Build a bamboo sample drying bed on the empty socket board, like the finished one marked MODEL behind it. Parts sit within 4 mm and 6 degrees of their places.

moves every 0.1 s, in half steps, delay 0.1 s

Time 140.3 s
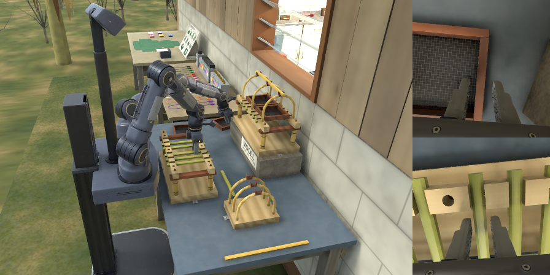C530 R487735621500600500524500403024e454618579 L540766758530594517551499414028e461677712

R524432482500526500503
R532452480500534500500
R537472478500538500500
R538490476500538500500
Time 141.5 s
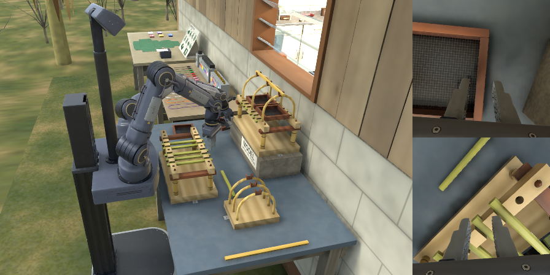C530 R508723609500600500452500412027e455618575 L540766758530594517551499414028e461677712

R535518477500538500500
R537522478501538498500
R537526478501538498500
R536532475500538500500
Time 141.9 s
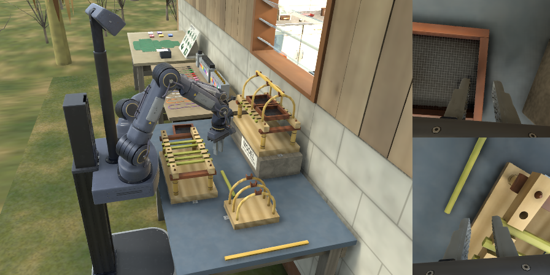C530 R516727605500600500430500429027e459621578 L540766758530594517551499414028e461676712

R536540475500538500500
R535550477500538500500
R534562479500536500500
R533578478501534498500
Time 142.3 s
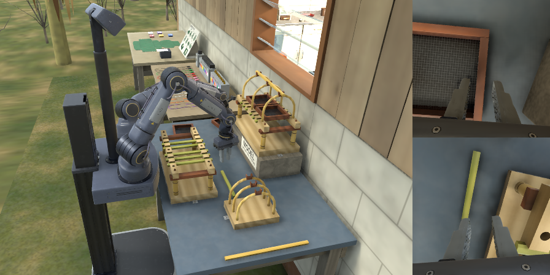C530 R524736600500600500413499451027e467626582 L540766758530594517551499414028e461676712

R530592479501530498500
R523600484501524498500
R514602489500516500500
R505582494500508500500
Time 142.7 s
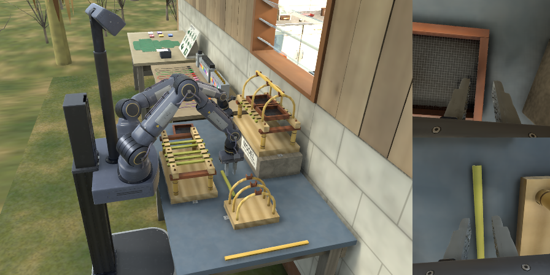C530 R531755597500600500404500472027e479638587 L540766758530594517551499414028e461676712

R502558496
R498528499
hold
hold
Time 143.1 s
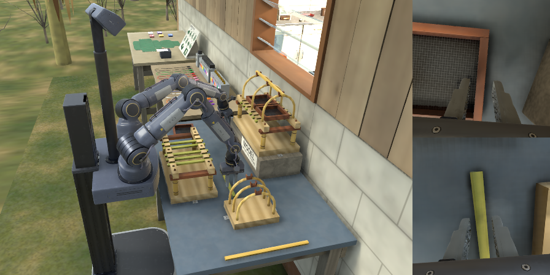C530 R532769596499600500403499476027e485647590 L540766758530594517551499414028e461676712

hold
hold
R501512498501500498500
R502524496
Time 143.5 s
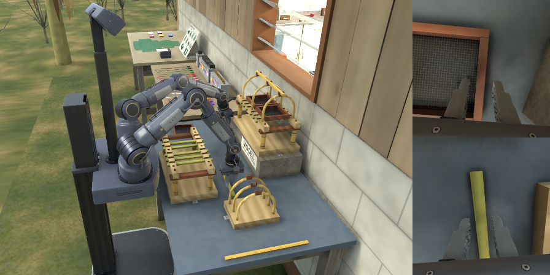C530 R532769596500600500403500475027e485647590 L540766758530594517551499414028e461676712

R499528497
R498524499
R498516499
hold
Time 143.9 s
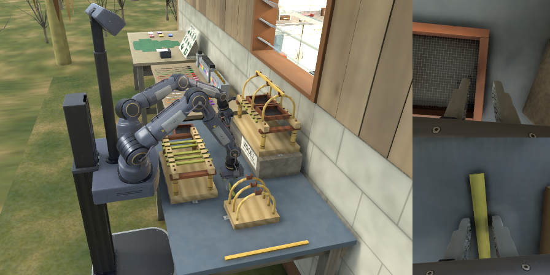C530 R532775596500600500403500476027e488650590 L540766758530594517551499414028e461676712

hold
R499498497500500500473
hold
hold
hold
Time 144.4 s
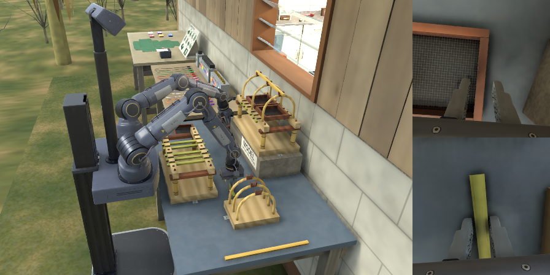C530 R532775596500600500403500476016e488651590 L540766758530594517551499414028e461676712

hold
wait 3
R498474499
R498446499
R496416500
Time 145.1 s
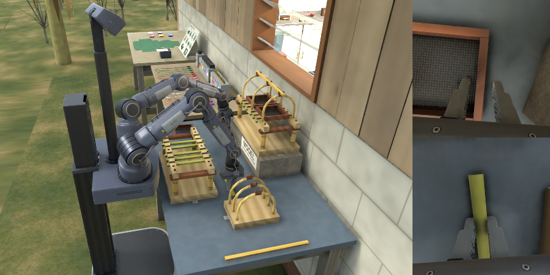C530 R532773596500600500403500476015e487650590 L540766758530594517551499414028e461676712

R495398502500498500500
R490390506500494500500
R488388512500490500500
R483392516500486500500
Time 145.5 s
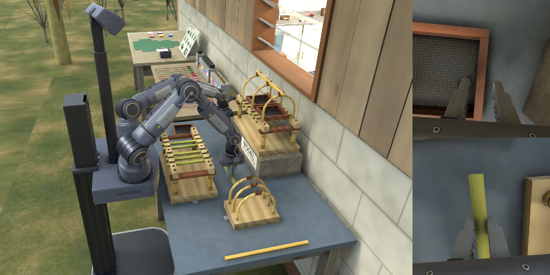C530 R531753597501600500404501474015e478637587 L540766758530594517551499414028e461676712

R478396523500482500500
R469400532499476502500
R462408539499470502500
R455426548500464500500
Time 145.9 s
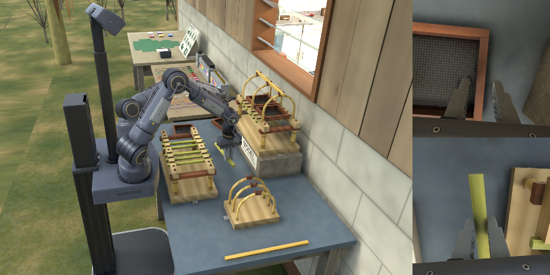C530 R527731602501600500408501461015e465626584 L540766758530594517551499414028e461676712

R455446549500464500500
R454462551500462500500
R455474549500462500500
R452486550500462500500
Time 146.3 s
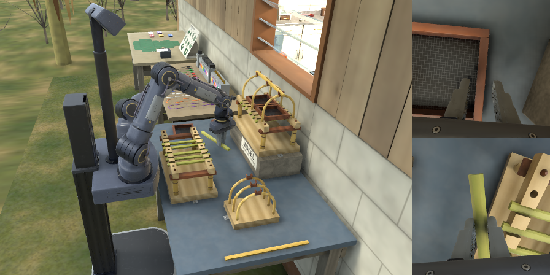C530 R517718613501600500422501438015e456620581 L540766758530594517551499414028e461677712

R454494551500462500500
R454500551502462501500
R454506551501462503500
R453510548500464500500
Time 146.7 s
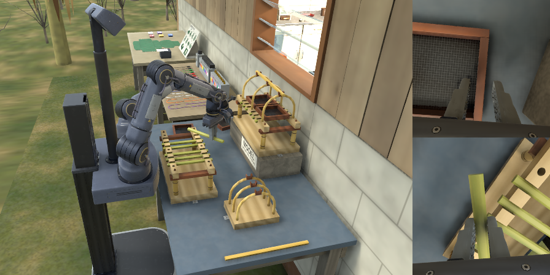C530 R507717624501600500443500418015e452619583 L540766758530594517551499414028e461677712

R453512548500464500500
R453510548502462501500
R454512551502462501500
R454512551500462500500
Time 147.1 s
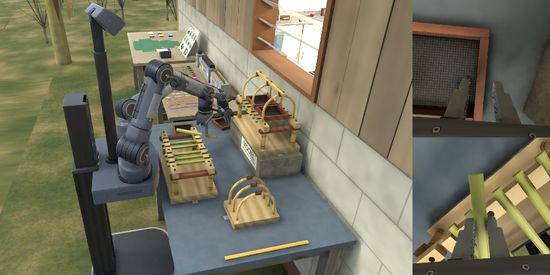C530 R497719635500600500467500405015e451619586 L540766758530594517551499414028e461677712

R452514550500462500500
R453514548500462500500
R453516548502462501500
R454518551502462501500
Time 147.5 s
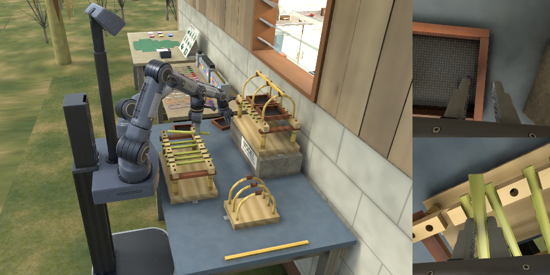C530 R488722646500600500495500400015e450621592 L540766758530594517551499414028e461676712

R455522548500464500500
R466528535500474500500
R479528521502484501500
R489518508502492501500
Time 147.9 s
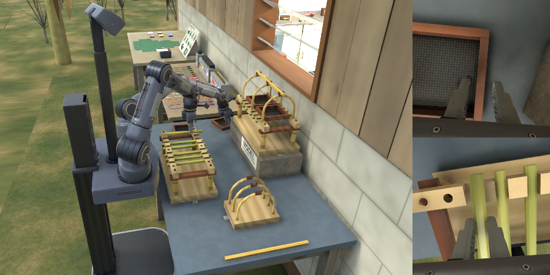C530 R479727656500600500520500402015e449624598 L540766758530594517551499414028e461676712

hold
hold
hold
R499500497
R499504497499500497500
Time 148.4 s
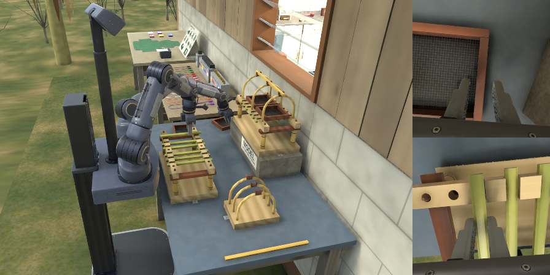C530 R478730658500600500523500403015e450625600 L540766758530594517551499414028e461676712

R499508497
R499508497
R500510496
R499510497
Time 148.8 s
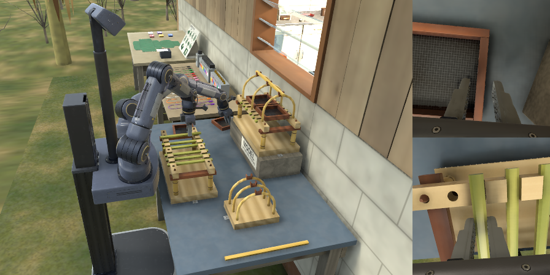C530 R478731658501600500523500403015e450626601 L540766758530594517551499414028e461676712

R499510497
R499508497
R497510496
R497510496
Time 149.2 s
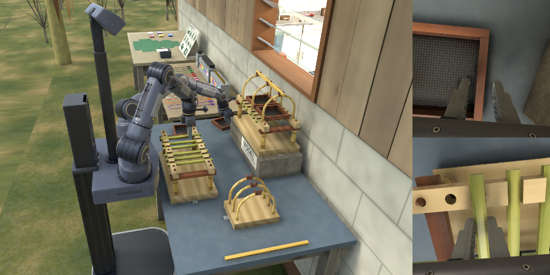C530 R478734658501600500523500403015e450627602 L540766758530594517551499414028e461676712

R498510499
R499508497
R499506497
hold
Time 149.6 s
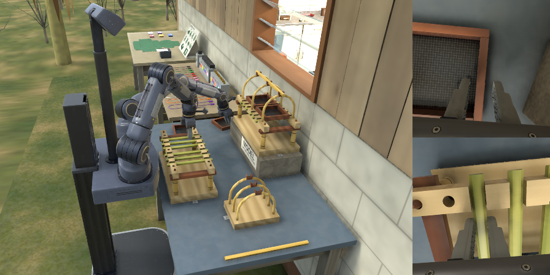C530 R478736658501600500523500403015e451627603 L540766758530594517551499414028e461676712

hold
hold
R498500499500500500510 L501506498502500501500
R498500499500500500509 L504516500
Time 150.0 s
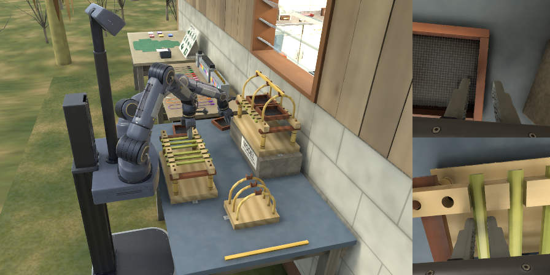C530 R478736657500600500523500403015e451628603 L540766758530594517551499414028e461676712

L506522501
R499500497 L505520503
L504518502
L504514502
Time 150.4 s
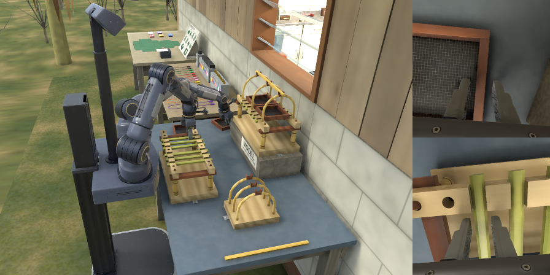C530 R478737658500600500523500403024e451628603 L541771759530594517551500414028e462682711

L503508499
hold
hold
L498496499500500500472
hold
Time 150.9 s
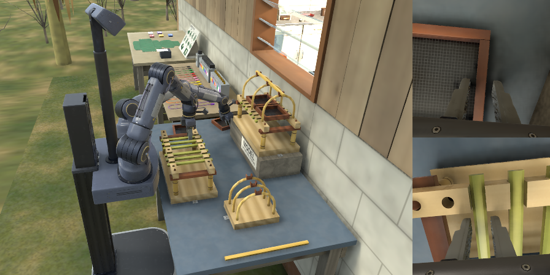C530 R478737658500600500523500403024e451628603 L542773759530594517551500414028e463685711

hold
hold
hold
hold
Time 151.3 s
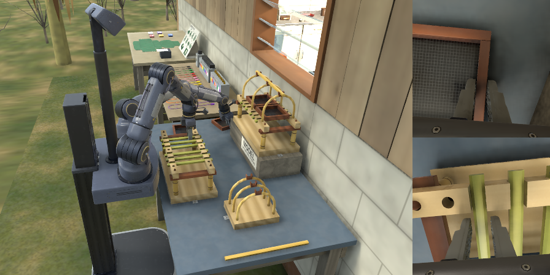C530 R478737658500600500523500403024e451628603 L542773759529594517551500414012e463686711

hold
hold
R500476496 L497474496
R503454488501496498520 L497448496
R521446461501486498500 L496416494
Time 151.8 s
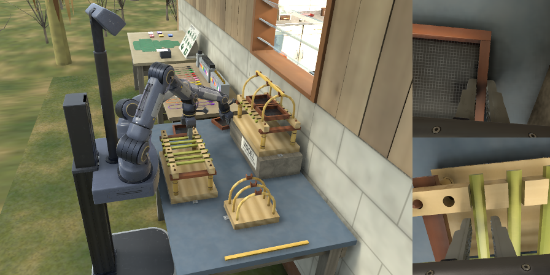C530 R478734657500600500524500403024e451627602 L542770759530594517551500414011e463684711

R540454430500476500500 L492400489
R554466413500470500500 L488392483502502501500
R556476409500466500500 L482394474
R553484410500466500500 L472402465500502500500
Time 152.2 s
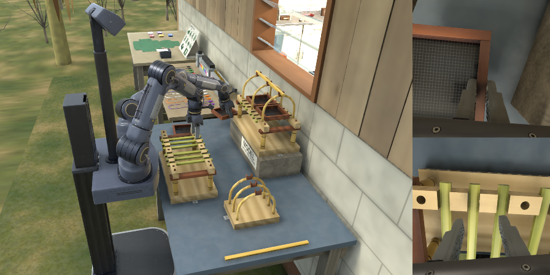C530 R487725643501600500541500409044e453621589 L540749757530594517550500413011e459669710

R555488407500464500500 L465404457500502500500
R556492405500464500500 L458414445500504500500
R557492407498466499500 L451426435
R556494409498466499500 L444442427499504502500
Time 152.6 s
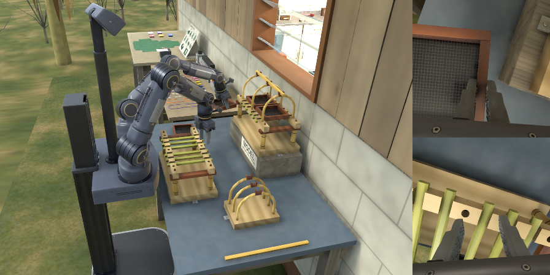C530 R500723624500600501563500422044e458620574 L533730747530594517548500412011e451648705

R557496407500466500500 L440454421499504502500
R556498405500466500500 L438468416500504500500
R555496407498466499500 L436480415500506500500
R557498407498464499500 L433488413
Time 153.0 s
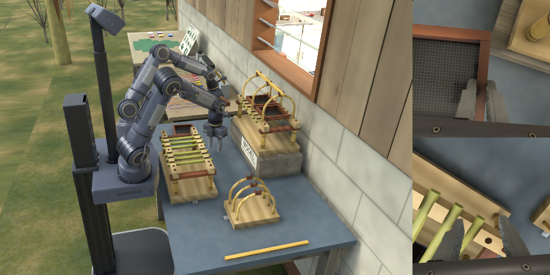C530 R512722604500600501580500441044e462620562 L520722730531594516546500411011e438632698

R556498409500466500500 L435494412499504502500
R557498407500466500500 L437498408499506502500
R556498409498466499500 L441498410500506500500
R557498407498464499500 L442498406500506500500
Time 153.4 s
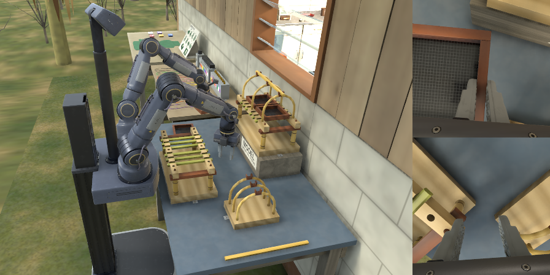C530 R525722585500600500593500463044e465622553 L507721711531594514542500409011e426622691

R556500409500464500500e523518475 L447498406
R556500409501466498500 L450498404501504503500
R557502407498464499500 L454496401502506501500
R556502409498466499500 L458496401500506500500e476490484
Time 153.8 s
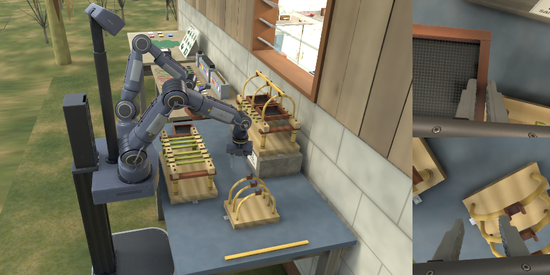C530 R537722565500600500599500488044e470626547 L496721691531594514539501408011e417617684

R555504411500466500500 L464498399500506500500
R556506409501466498500 L467498396
R552510414499466497500 L470498395500504500500
R541512433498474499500 L474498395497506501500
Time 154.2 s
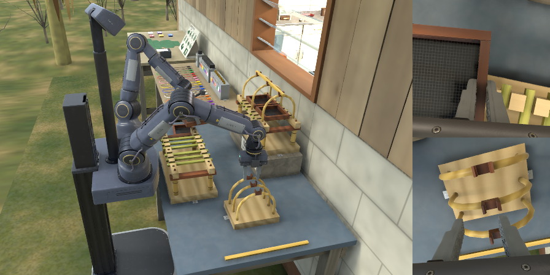C530 R550723546500600500599500513044e477633541 L489721669532594513536501407011e413614680

R528514456498482499500 L479498395499506502500
R512510479 L482500394500506500500
L486500394
R497496501 L489498393498504499500
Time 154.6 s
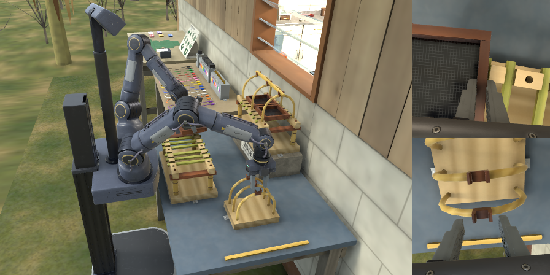C530 R555726538500600500597500524044e482639537 L485721646533594512532501405011e416613673

R499496502500500500500 L493498393500506500500
L493498393500506500500
L493500393500506500500
L493502393498506499500
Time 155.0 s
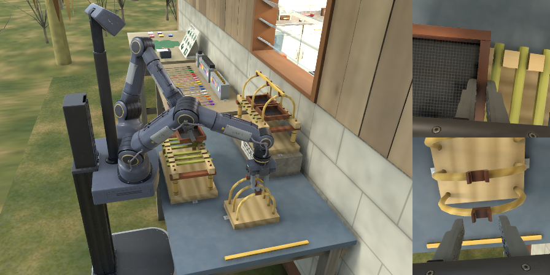C530 R555726538500600500597500524044e482639537 L484721623533594510529501404011e423614661

L494504395
L492506395500504500500
L493510402500506500500
L495520427
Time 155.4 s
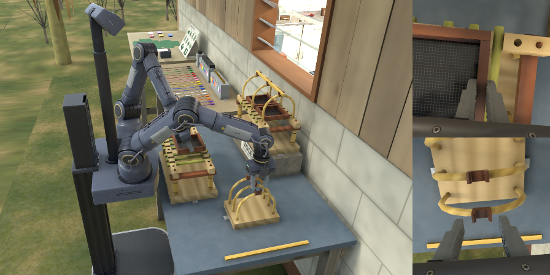C530 R555726538500600500597500524044e482639537 L483722600533594510526501403011e428617646

L495524458
L498516486
L497504496
hold
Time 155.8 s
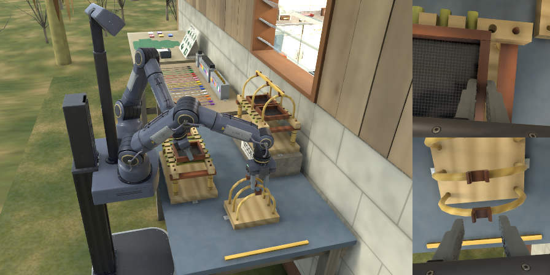C530 R555726538500600500597500524044e482639537 L483726592533594509524500403011e431620637

hold
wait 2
R496498503 L497498505
R496498505
R497496505
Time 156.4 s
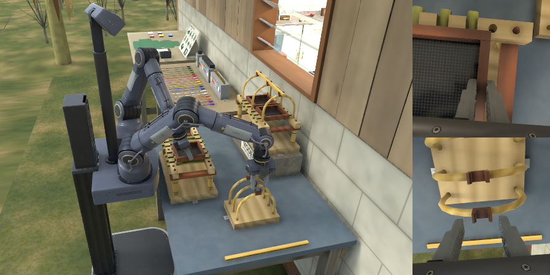C530 R555726538500600500597500524044e482639537 L483726592533594508524500403011e431620637

L496498503
hold
hold
L497500501
L497504501500502500500
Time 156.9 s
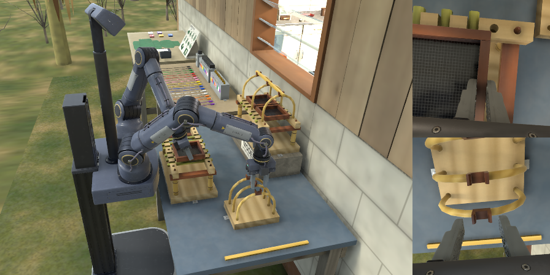C530 R555726538500600500597500524044e482639537 L482726593533594508524500403011e431620638

L496508503
L496508503
L496508503
L497508501
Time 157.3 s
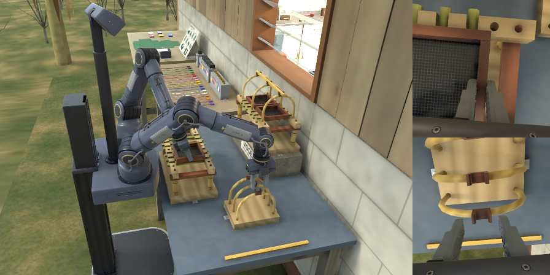C530 R555726538500600500597500524044e482639537 L482728593533594508523500403011e431620637

L497508501
L497508501
L496508503
L496508503
